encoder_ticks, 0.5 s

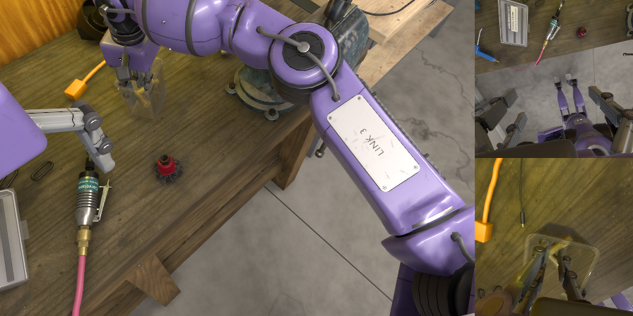R joints 127 46 -101 42 -66 83 -101, 793 -177 962, 3 2 -100, -85 -53 -3, 18. L joints 164 69 -88 92 -49 111 -116, 478 101 1301, 0 0 -100, 0 -100 0, 128. Torso joints 370. Camera 294 60 1592, 30 -37 -88, -71 -70 5
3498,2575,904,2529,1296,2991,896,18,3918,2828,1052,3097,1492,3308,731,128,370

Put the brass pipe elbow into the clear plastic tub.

3494,2570,873,2530,1320,2966,893,33,3918,2828,1051,3097,1492,3308,731,128,370
